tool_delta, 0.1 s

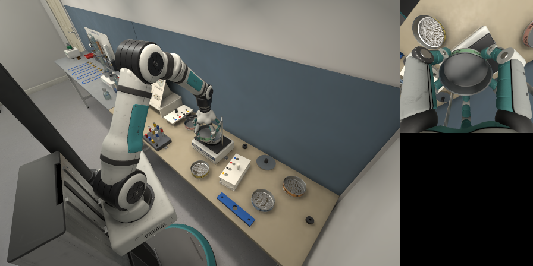R -25 715 753, 0 100 -1, 72 1 70, 98, tips 0 -59 147, 54 -18 147, 33 45 146, -33 45 146, -55 -19 147. Base. Camera 1696, -6 69 72, 100 9 0

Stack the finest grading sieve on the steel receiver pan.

R499521501499500500485t500510499i481507497m488486497r512486497l520508497
